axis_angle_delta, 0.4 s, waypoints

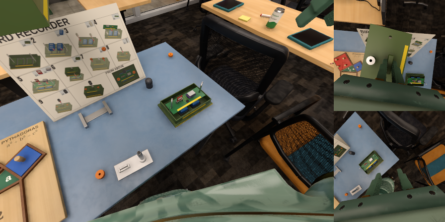R 366 -334 362, 33 -5 -94, -14 -99 0, 44. L 586 212 423, 30 7 -95, 23 -97 0, 14. Base. Camera 173 -16 468, 53 -13 -84, -23 -97 0

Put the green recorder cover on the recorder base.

right position: 0.0 0.0 0.0
left position: -0.9 -16.5 0.0; rotation: 0.01 0.01 -1.00 26.5; gripper: 0.0
base: 0.0 0.0 0.0
